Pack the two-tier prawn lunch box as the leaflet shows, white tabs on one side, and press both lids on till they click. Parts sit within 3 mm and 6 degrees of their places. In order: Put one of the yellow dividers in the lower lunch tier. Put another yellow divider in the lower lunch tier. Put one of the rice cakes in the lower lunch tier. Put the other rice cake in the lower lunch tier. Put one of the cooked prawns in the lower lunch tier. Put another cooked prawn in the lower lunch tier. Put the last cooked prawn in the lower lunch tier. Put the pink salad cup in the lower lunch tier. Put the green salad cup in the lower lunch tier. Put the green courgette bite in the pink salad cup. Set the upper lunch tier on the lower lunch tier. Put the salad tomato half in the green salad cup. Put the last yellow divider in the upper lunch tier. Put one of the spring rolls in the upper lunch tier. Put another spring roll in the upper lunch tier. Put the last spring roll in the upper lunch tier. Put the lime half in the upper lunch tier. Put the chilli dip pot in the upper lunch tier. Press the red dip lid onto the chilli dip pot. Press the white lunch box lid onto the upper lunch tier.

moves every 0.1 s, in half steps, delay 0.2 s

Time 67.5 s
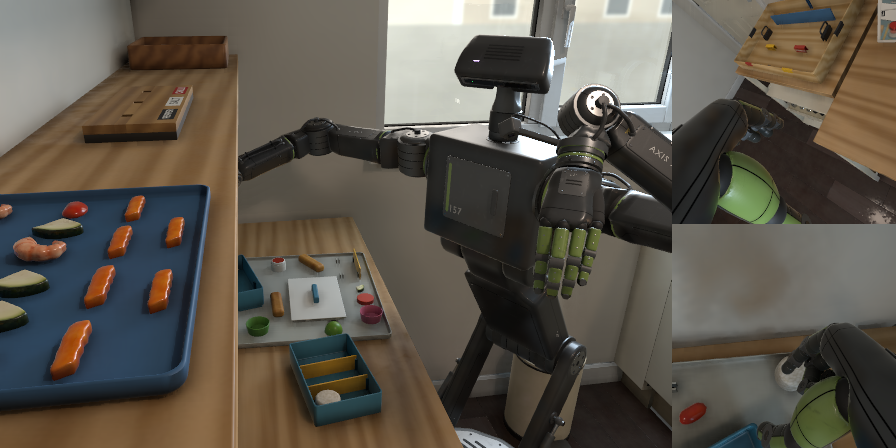C523 R402666585492595471413508550035t515513624i515581625m506544574r490540566l479539559e489602631 L575594422500600500542500591096t515512623i521394624m504394625r487393622l472396602e646587423

R474498540496530505500
R481496533498526504500
R490498518
R497498507500504500500
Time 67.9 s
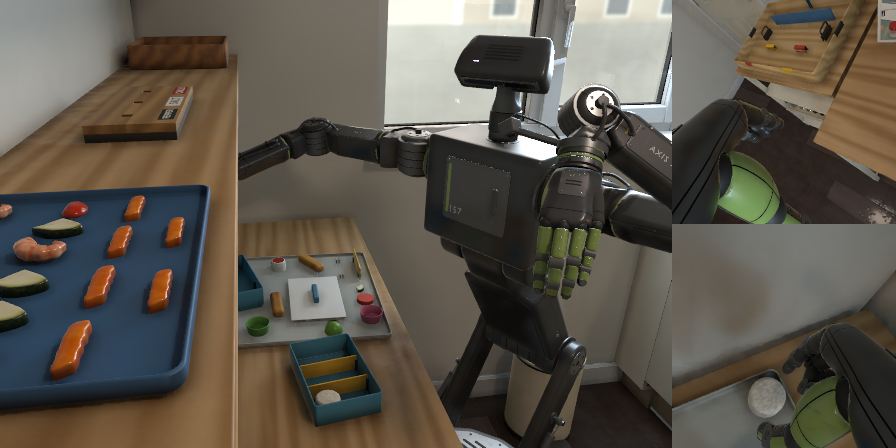C523 R396666593483594470425507566035t515513624i515581625m506544574r490540566l479539559e488602629 L575594422500600500542500591096t515512623i521394624m504394625r487393622l472396602e646587423

hold
hold
hold
hold
R503496498
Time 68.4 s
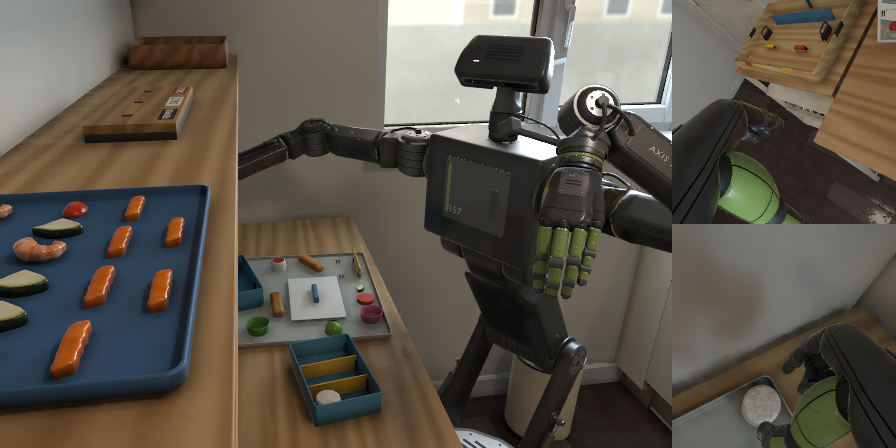C523 R394666595481594471428507569035t515513624i515581625m506544574r490540566l479539559e487602628 L575594422500600500542500591096t515512623i521394624m504394625r487393622l472396602e646587423

R505494497
hold
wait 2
R493520497
R487542494
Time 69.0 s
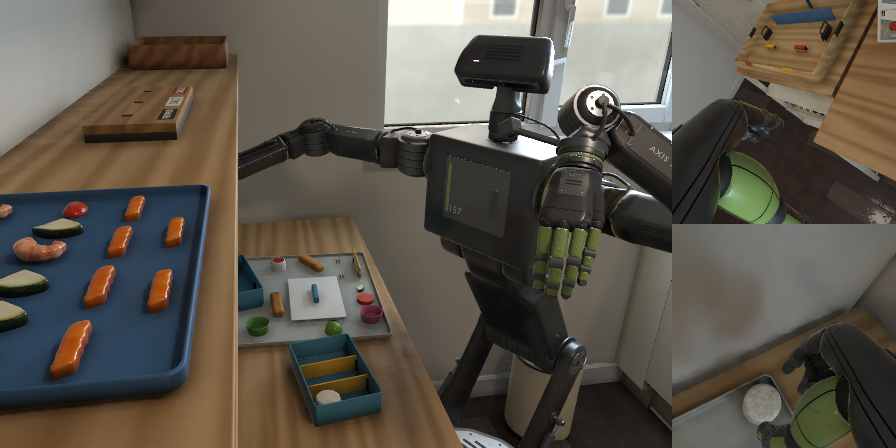C523 R395666594481594471428507569035t515513624i515581625m506544574r490540566l479539559e488602628 L575594422500600500542500591096t515512623i521394624m504394625r487393622l472396602e646587423

R491548494
R496544498
R500534500
R503522501
